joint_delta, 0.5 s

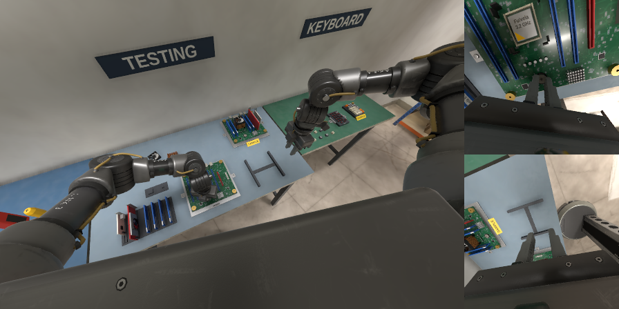R joints 97 50 -115 117 -70 -5 58, 442 -339 268, 0 0 -100, -99 -13 0, 28. L joints 57 8 -103 86 -70 -31 -32, 381 58 45, -1 0 -100, -31 -95 0, 12. Torso joints 931. Base. Camera 119 -14 813, 53 -11 -84, -20 -98 0

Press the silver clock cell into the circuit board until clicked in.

R500499500497500501499500 L493500494486518494483500 B500500500
